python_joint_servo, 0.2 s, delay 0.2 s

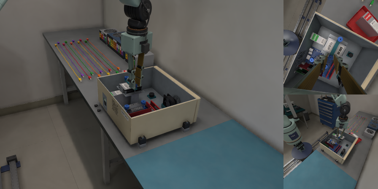R joints -24 42 97 0 41 95, 773 327 964, 0 0 -100, 95 32 0, 28. Torso joints 149. Base. Camera 282 -554 1512, 44 73 -52, 87 -49 5
arm.servo_j([-0.414, 0.735, 1.693, 0.000, 0.711, 1.655])
arm.gripper.move(0.028)
torso.move(0.149)
base.move(0.000, 0.000, 0.000)

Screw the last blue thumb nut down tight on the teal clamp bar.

arm.servo_j([-0.416, 0.736, 1.691, -0.010, 0.714, 1.013])
